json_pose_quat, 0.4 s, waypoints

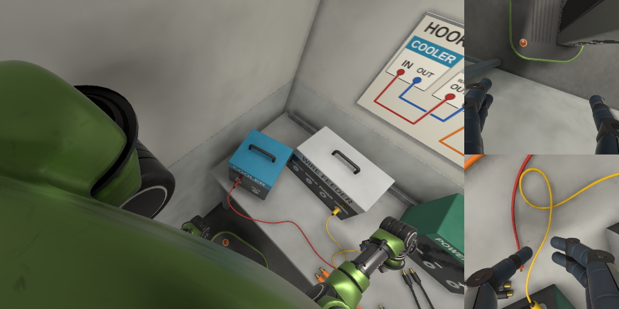R 396 -428 961, 6 -3 -100, 69 72 2, 24, tips 0 -21 145, 12 20 146, -12 21 146. L 36 215 764, -1 0 -100, -100 0 1, 126, tips 0 75 145, 12 -74 147, -12 -74 147. Base. Head 32 61. Camera 86 35 1829, 41 26 -87, 53 -85 0
{"right": {"position": [0.396, -0.428, 0.961], "rotation": [0.036, 0.372, 0.928, -0.004], "gripper": 0.024, "thumb": [0.000, -0.021, 0.145], "index": [0.012, 0.020, 0.146], "middle": [-0.012, 0.021, 0.146]}, "left": {"position": [0.036, 0.215, 0.764], "rotation": [0.005, 0.706, -0.708, -0.005], "gripper": 0.126, "thumb": [0.000, 0.075, 0.145], "index": [0.012, -0.074, 0.147], "middle": [-0.012, -0.074, 0.147]}, "base": [0.000, 0.000, 0.000], "head": [0.564, 1.065]}

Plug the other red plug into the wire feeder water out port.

{"right": {"position": [0.412, -0.520, 0.931], "rotation": [0.035, 0.418, 0.908, -0.021], "thumb": [0.000, -0.020, 0.145], "middle": [-0.012, 0.020, 0.147]}, "left": {"position": [0.036, 0.216, 0.765], "rotation": [0.009, 0.706, -0.708, -0.007]}}
